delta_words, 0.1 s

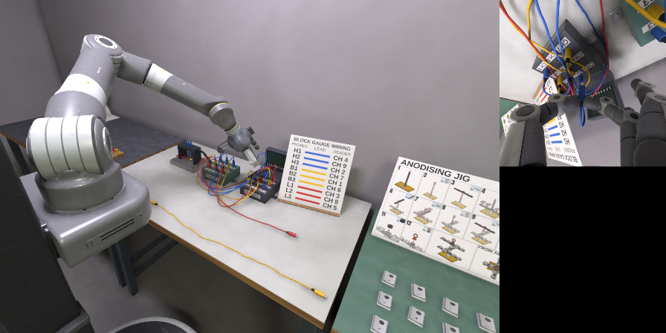R 47 521 989, 53 83 19, -22 -9 97, 5, tips 0 -17 159, 30 93 176, 0 11 161, -30 93 177. Camera 667, 2 49 87, 100 -4 0

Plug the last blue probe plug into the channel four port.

R down 2 away 1 tipnear 1 close 5t500507496i500500500m500489494r500500500
